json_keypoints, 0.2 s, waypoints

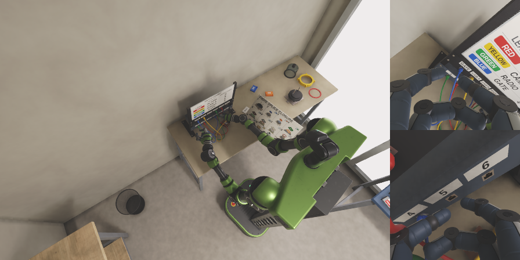R 730 -236 919, 72 -9 -68, -46 -80 -38, 0, tips 0 -14 139, 12 16 146, -12 -22 98. L 661 94 1151, 81 -21 -55, 14 -83 53, 0, tips 0 13 146, 12 -21 146, -12 22 97. Base. Camera 146 537 2552, 35 -27 -89, -68 -73 -5
{"right": {"points": [643.1, -224.2, 1001.3, 734.7, -227.5, 923.2, 725.5, -243.5, 915.6], "thumb": [0.0, -14.2, 139.4], "index": [11.5, 16.2, 146.2], "middle": [-11.5, -21.7, 97.6]}, "left": {"points": [563.7, 119.9, 1216.7, 662.3, 86.1, 1156.4, 659.4, 102.8, 1145.7], "thumb": [0.0, 12.8, 145.7], "index": [11.5, -21.3, 146.4], "middle": [-11.5, 21.6, 97.2]}, "base": [0.0, 0.0, 0.000]}

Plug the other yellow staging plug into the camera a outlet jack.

{"right": {"points": [633.9, -225.4, 1001.4, 725.5, -228.8, 923.3, 716.2, -244.8, 915.7], "thumb": [0.0, -14.7, 140.0], "index": [11.5, 16.4, 146.2], "middle": [-11.5, -22.0, 96.8]}, "left": {"points": [563.5, 120.0, 1216.8, 662.1, 86.2, 1156.5, 659.2, 102.9, 1145.8], "thumb": [0.0, 12.7, 145.6], "index": [11.5, -21.8, 146.2], "middle": [-11.5, 21.6, 97.0]}, "base": [0.1, 0.0, 0.000]}
